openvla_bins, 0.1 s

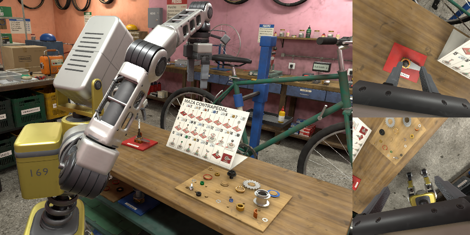R 66 -118 913, -3 95 31, 29 30 -91, 110. L -202 -1 1593, 12 77 62, 92 14 -36, 42. Base. Camera 661, 3 -95 -31

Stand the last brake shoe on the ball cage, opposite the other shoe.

128 128 128 128 128 128 255 140 131 115 126 136 129 99 128 128 128
